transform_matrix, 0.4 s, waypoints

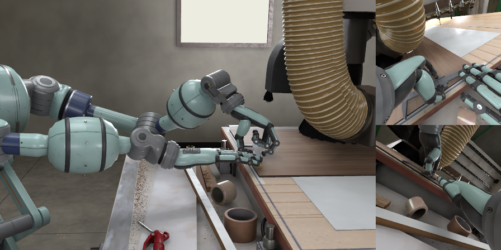R 680 317 63, 37 39 -85, 64 56 53, 30, tips 55 104 74, 27 144 97, 4 154 102, -18 145 97. L 703 429 114, 22 -23 -95, -84 -54 -6, 11, tips 19 -28 108, 18 -63 109, 7 -45 62, -10 -43 55. Camera 1225 -433 439, -64 73 -24, 75 66 1
right matrix: -0.677 0.636 0.369 0.680 0.735 0.558 0.386 0.317 0.040 0.533 -0.845 0.063; gripper: 0.030; thumb: 0.055 0.104 0.074; index: 0.027 0.144 0.097; middle: 0.004 0.154 0.102; ring: -0.018 0.145 0.097
left matrix: 0.498 -0.839 0.218 0.703 -0.811 -0.540 -0.226 0.429 0.308 -0.064 -0.949 0.114; gripper: 0.011; thumb: 0.019 -0.028 0.108; index: 0.018 -0.063 0.109; middle: 0.007 -0.045 0.062; ring: -0.010 -0.043 0.055

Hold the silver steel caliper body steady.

right matrix: -0.677 0.636 0.370 0.679 0.735 0.557 0.386 0.318 0.039 0.533 -0.845 0.063; index: 0.027 0.144 0.096; ring: -0.018 0.145 0.098
left matrix: 0.498 -0.839 0.218 0.702 -0.811 -0.540 -0.226 0.429 0.308 -0.064 -0.949 0.114; gripper: 0.000; thumb: 0.019 -0.044 0.098; index: 0.021 -0.046 0.099; middle: 0.007 -0.045 0.063
